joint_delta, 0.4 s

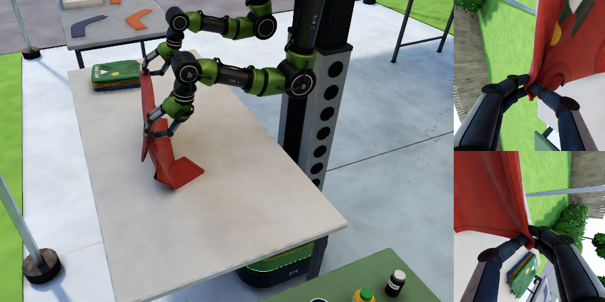R joints 1 -17 124 -2 -94 9, 476 -250 243, 78 -15 -61, 60 -12 79, 0, tips 0 -9 144, 12 4 146, -12 4 146. L joints -6 -2 112 0 -102 -5, 558 162 245, 73 -14 -67, -65 13 -75, 0, tips 0 8 144, 12 -7 146, -12 -7 146. Torso joints 779. Base. Camera 702 1105 912, -30 -72 -62, -92 38 0

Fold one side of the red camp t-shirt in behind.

R470464582452521590500t500527482i500477487m500478487 L498560505519477436500t500472482i500523487m500523488 B500500500
